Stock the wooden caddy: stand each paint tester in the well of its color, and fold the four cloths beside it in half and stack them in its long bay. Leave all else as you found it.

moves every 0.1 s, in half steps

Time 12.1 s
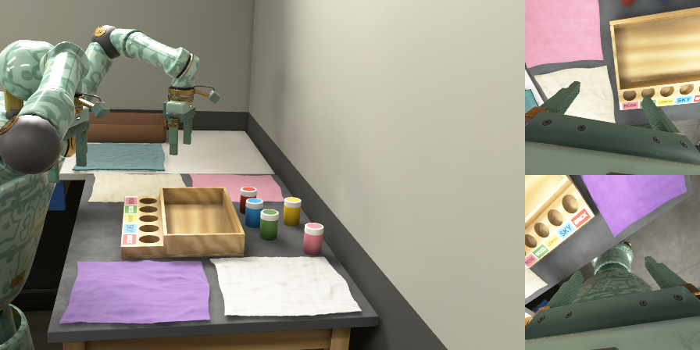C518 R412604548499600499483499401110e419570479 L457613641500600501483500401110e400550685

L498498499
E493501
R498498499 E480504
E470506
E473506
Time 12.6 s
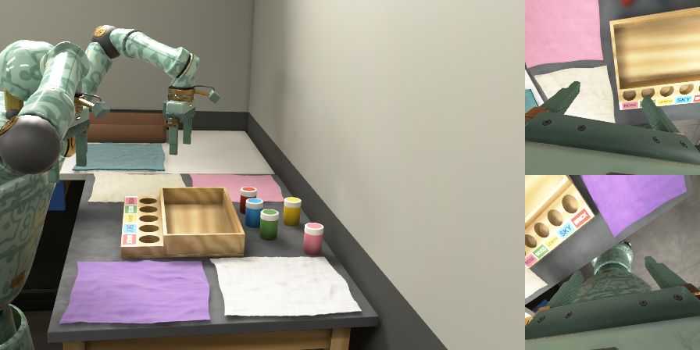C518 R412604548499600499483499401110e419570479 L457613641500600501483500401110e400550685

hold
hold
hold
hold
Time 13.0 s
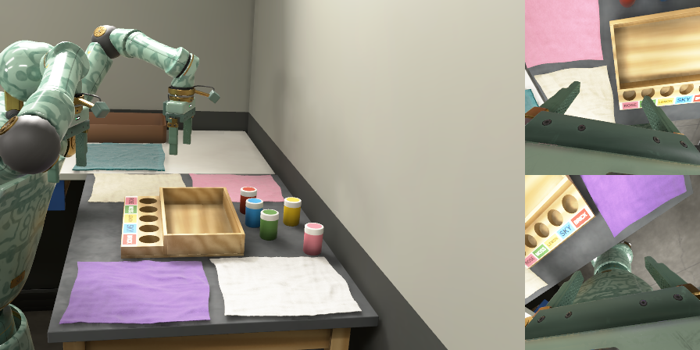C518 R412604547499600499483499401110e419570479 L457613641500600501483500401110e400550685

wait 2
E501500
E514506
E541518
E575534
E604548
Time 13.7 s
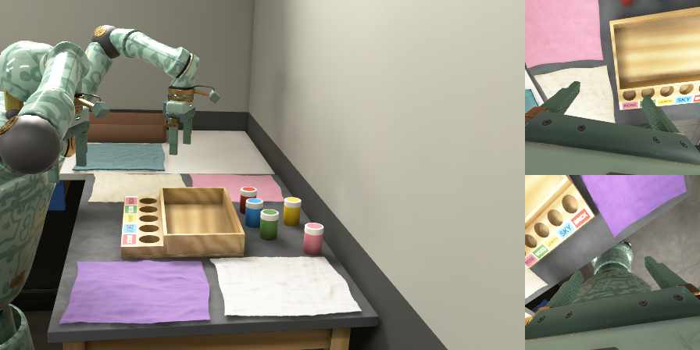C518 R412604547499600499483499401110e419570479 L457613641500600501483500401110e400550685

E619555
E616553
E595543
E560527
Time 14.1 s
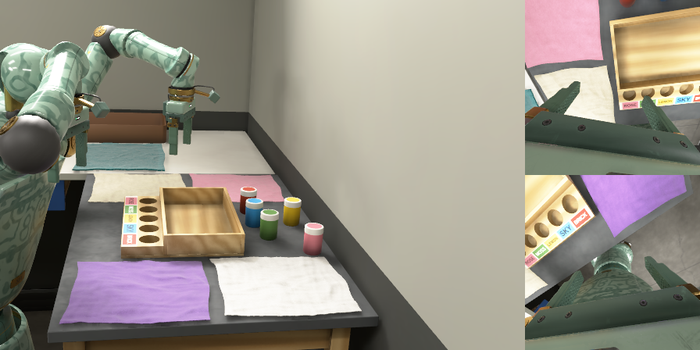C518 R412604547499600499483499401110e419570479 L457613641500600501483500401110e400550685

hold
hold
hold
R498500501
